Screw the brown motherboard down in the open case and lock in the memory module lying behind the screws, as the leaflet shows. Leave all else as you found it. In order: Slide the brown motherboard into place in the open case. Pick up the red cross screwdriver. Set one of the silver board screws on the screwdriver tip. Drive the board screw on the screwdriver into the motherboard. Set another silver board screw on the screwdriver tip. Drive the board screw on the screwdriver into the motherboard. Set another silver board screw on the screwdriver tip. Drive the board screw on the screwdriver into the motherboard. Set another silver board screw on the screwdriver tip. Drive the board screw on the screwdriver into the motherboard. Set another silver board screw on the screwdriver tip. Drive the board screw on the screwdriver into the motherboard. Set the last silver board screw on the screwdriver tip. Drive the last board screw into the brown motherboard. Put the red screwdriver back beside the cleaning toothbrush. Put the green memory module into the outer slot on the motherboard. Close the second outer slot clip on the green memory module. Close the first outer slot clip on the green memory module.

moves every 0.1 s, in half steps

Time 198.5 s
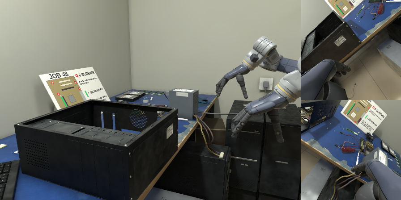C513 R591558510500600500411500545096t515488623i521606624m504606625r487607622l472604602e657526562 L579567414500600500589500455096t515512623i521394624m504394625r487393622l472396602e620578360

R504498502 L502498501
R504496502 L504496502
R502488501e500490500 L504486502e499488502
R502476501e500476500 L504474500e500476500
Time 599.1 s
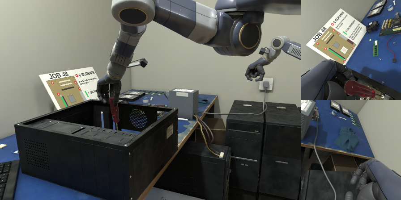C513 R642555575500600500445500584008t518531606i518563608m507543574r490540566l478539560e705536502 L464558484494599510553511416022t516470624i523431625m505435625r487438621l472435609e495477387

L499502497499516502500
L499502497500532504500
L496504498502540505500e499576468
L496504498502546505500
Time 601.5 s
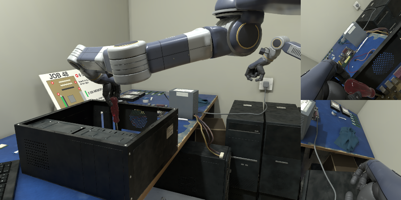C513 R642555575500600500445500584008t518531606i518563608m507543574r490540566l478539560e705536502 L462558485498597522443517420020t523468623i515429625m504437625r487438621l472435609e491511393

Lt488466484m502508497
hold
L502506501499508502500
L502506501501520503500
L502506501503528504500t488465483
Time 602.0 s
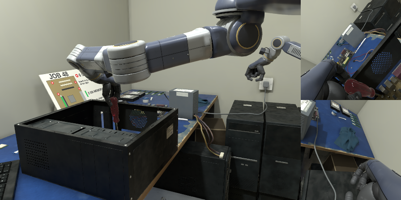C513 R642555574500600500445500584008t518531606i518563608m507543574r490540566l478539560e705536502 L462558485498597522438517424020t522468623i515429625m504437625r487438621l472435609e490511395

L501506503503532504500e487492538
L502506501501534503500
L502506501500534504500
L504506502502532505500
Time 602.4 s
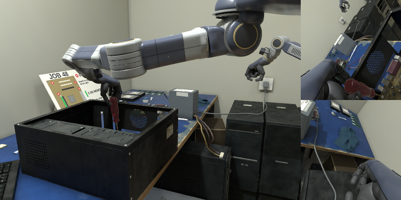C513 R642555574500600500445500584008t518531606i518563608m507543574r490540566l478539560e705536502 L462558485501597524422516440020t522468623i515429625m504437625r487438621l472435609e488509403

L504506502502532505500t488465482i505531488m502507497
L503506499503528504500
L503506499502518501500i502530489
Lt491464482i493525491
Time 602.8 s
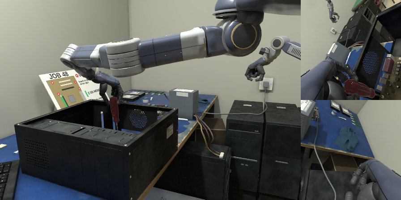C513 R642555575500600500445500584008t518531606i518563608m507543574r490540566l478539560e706536502 L463558485503597525412515454019t516468623i531433625m504434625r487438621l472435609e487509408

Lt494466483i490520493m501512495
Li492523492
L501504498499508502500t495468484i494526490
L502504501500520504500
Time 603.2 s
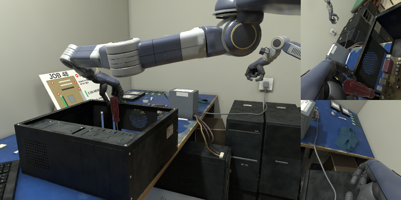C513 R642555574500600500445500584008t518531606i518563608m507543574r490540566l478539560e706536502 L463558485504597525411515456020t515467623i526430625m502433625r487438621l472435609e486509409

L502504501502530505500
L502504501502534505500
L502504501500530504500t495468485i494527490m503514494
L502504501500518504500
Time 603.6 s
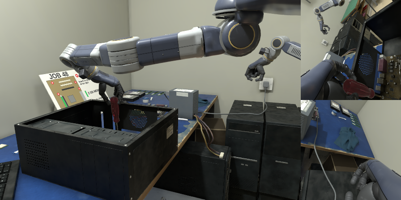C513 R642555575500600500445500584008t518531606i518563608m507543574r490540566l478539560e705536502 L463558486507597525404513475020t515467623i527430625m502434625r487438621l472435609e486508417

L501504498
hold
L501504498
Lt495468485i494528489m503514494
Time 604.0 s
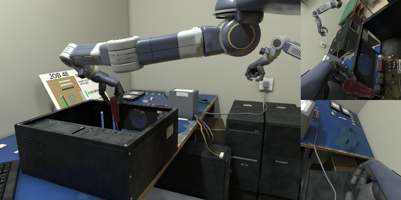C513 R642555574500600500445500584008t518531606i518563608m507543574r490540566l478539560e706536502 L463558486506597525403512477020t516467623i527430625m502434625r487438621l472435609e486508417

Le502512510
Le503524511
Le504530513
Lt495469485i493529488e509536514
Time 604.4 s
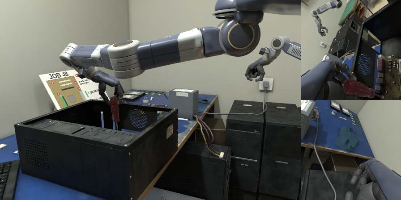C513 R642555575500600500445500584008t518531606i518563608m507543574r490540566l478539560e706536502 L463558486506597525403512477020t516467623i527430625m502434625r487438621l472435609e486512418

Le509536518
Le508530520
Le509530521
R504500505496510500500 L504504497500496500500
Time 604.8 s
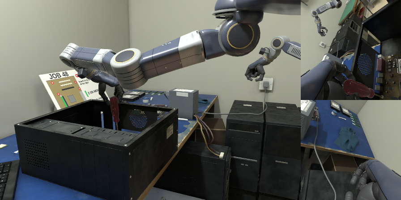C513 R642555575500600500445500584008t518531606i518563608m507543574r490540566l478539560e706536502 L463558486506597525403512477021t517467623i523429625m502434625r487438621l472435609e488519421

R511502513491526500500 L502504496500486500500
R515504519488536501500 L500504496499480497500
R517504520487540500500 L502502496499478497500
R517504520485540499500 L502502496499478497500
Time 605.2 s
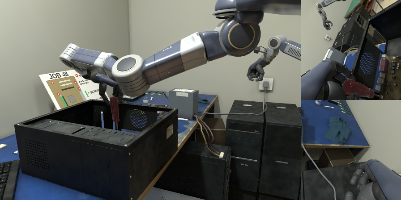C513 R645556578499600491467508594008t518531606i518563608m507543574r490540566l478539560e703534506 L463558485504597525408513463021t516467623i523429625m502434625r487438621l472435609e490523417

R517504520485540499500e489480526 L502500496499478497500e506510476
R517504520487540500500e487480525 L501496498499484497500
R518504521488542501500e485484524 L502492496500494500500
R519504519491542500500 L499480493500490500500m504516493
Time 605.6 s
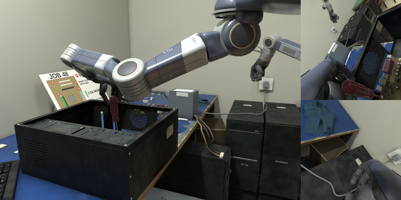C513 R648557583494598481498519598008t518531606i518563608m507543574r490540566l478539560e701530511 L463558485503597524413514452021t508468623i523432624m502431626r487438621l472435609e491525413

R519504516494542499500 L496464487499476497500t505468486m504519493
R519502516497542496500 L496456482498458495500t513468487i497523491m503520492
R519502516498542495500 L497456480497440492500t521466487i498519492
R517504515500542496500 L499456484497430492500t523465486
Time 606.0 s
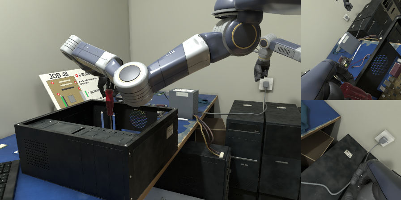C513 R652558587490597480530522593008t518531606i518563608m507543574r490540566l478539560e697529515 L461549482499597522433516428019t497469621i522439623m505430626r487438621l472435609e493527404

R519506516500542496500e484490519 L502456488497430492500t524464485i498518492m501519492
R518506518499542497500e483486520 L502456492496430491500
R518504518500542496500 L502458492497428489500t521463484m500518493
R519504516503542495500 L502458492498428490500
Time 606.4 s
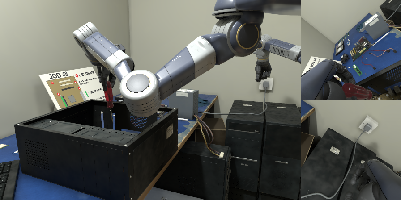C513 R655559591486598484559521578008t518531606i518563608m507543574r490540566l478539560e693527519 L461540480494598517482516403023t512472624i521435624m506432625r487438621l472435609e498531394

R517504515507542495500 L502456492498428490500t511460481m499515494
R516502513510542494500 L502454492496428491500
R516504513513540493500 L502452492496430491500t500460481m501511495e488464489
R515504515513540493500 L509448487501432494500e488462489
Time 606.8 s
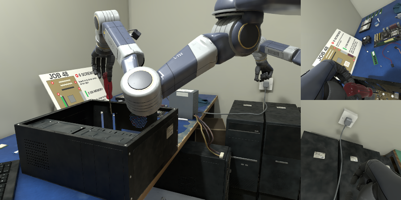C513 R659560595487599495582513556008t518531606i518563608m507543574r490540566l478539560e689526521 L461530478493599511536513408022t520472624i519434624m504435625r487438621l472435609e497527390

R515504515513540493500 L521440482506436501500e490466488
R514504512514540491500 L530438477510446507500
R516504513514538491500 L535442476512458511500
R514504512512534495500 L531454480511470513500t500461482
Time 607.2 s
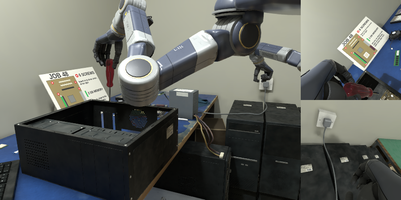C513 R662561599494599508595504529008t518531606i518563608m507543574r490540566l478539560e683526524 L466517474483598513570521431023t519472624i520434624m505434625r487438621l472435609e496521387

R511502510509528496500 L522466484508478511500
R506500505506518497500 L514480490504488505500
R502500501504508497500 L506492497502496501500
hold
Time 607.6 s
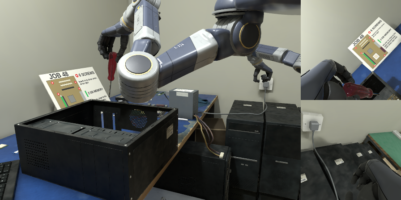C513 R664562601498599514599500515008t518531606i518563608m507543574r490540566l478539560e680526525 L469513472477596515575528440023t516472624i520434624m505433625r487438621l472435609e496519386

R501498498
hold
B499499506
B495496519
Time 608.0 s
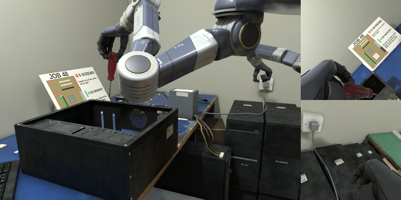C513 R663561602498599514599500516008t518531606i518563608m507543574r490540566l478539560e679526526 L468513471477596515576528441023t515472624i520434624m505433625r487438621l472435609e496519386

Lm500514494 B492493531
B492492533
L505496494 B495495521
B498498509
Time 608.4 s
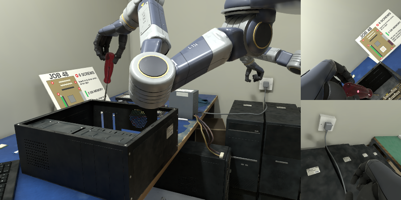C513 R651561602497599514597500524008t518531606i518563608m507543574r490540566l478539560e674526529 L469512456475596513580528448023t515472624i520434624m504433625r487438621l472435609e504519374

B500500509
R496502503 B500500519
B500500530
B500500539
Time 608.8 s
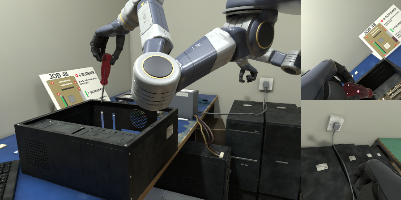C513 R640562605496599513596500529008t518531606i518563608m507543574r490540566l478539560e668526532 L466513449475596511583527452023t515472624i520434624m504433625r487438621l472435609e506519368

B500500548
B500500555
B500500562
B500500568
